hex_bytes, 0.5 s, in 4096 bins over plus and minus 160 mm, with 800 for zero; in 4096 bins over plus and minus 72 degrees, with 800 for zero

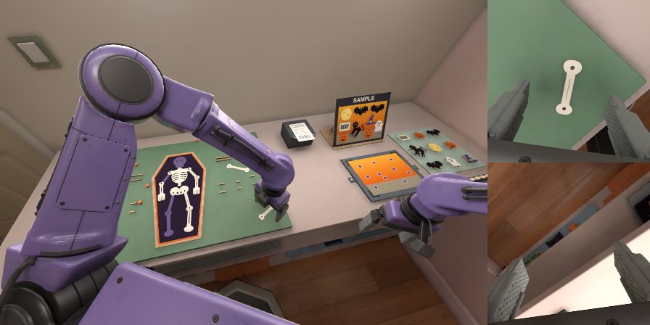R 390 511 172, 0 100 0, -96 0 28, 94. L 83 561 270, 0 100 0, 67 0 -75, 83. Base. Head 16 50. Camera 1409, 0 77 64, 100 0 0

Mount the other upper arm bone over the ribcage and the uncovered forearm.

8008008008008008000007F87F88757F780A804C4B800800800800800
